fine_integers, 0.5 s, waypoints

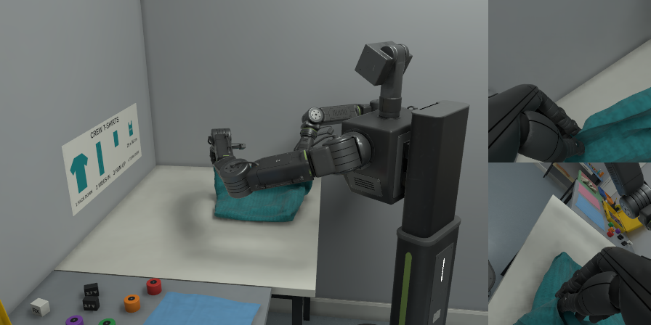R 410 -47 136, -3 8 -100, -39 92 8, 0, tips 12 37 105, 19 43 106, 3 43 106, -11 38 102, -23 40 92. L 665 152 139, 19 -13 -97, -79 56 -23, 0, tips 12 -31 105, 18 -44 106, 3 -42 107, -11 -40 103, -24 -40 92. Base. Camera -673 1262 775, 69 -63 -34, -68 -73 -3
40990,-4652,13604,6207,-30621,-1266,0,1158,3717,10497,1882,4292,10580,257,4315,10585,-1095,3790,10182,-2275,4014,9203,66491,15171,13928,-13849,26811,-3064,10,1183,-3054,10497,1777,-4404,10607,319,-4245,10673,-1075,-3950,10278,-2359,-3985,9172,0,0,0

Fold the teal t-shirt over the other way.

38376,-990,16413,6563,-30492,-1551,0,1777,7232,8485,1521,2347,9612,409,3257,10012,-1088,3853,10171,-2269,4096,9199,63889,18813,16718,-13690,26816,-3307,0,1754,-6629,8507,1559,-2217,9509,459,-3028,9960,-1047,-3917,10226,-2332,-4057,9171,1,-1,-2
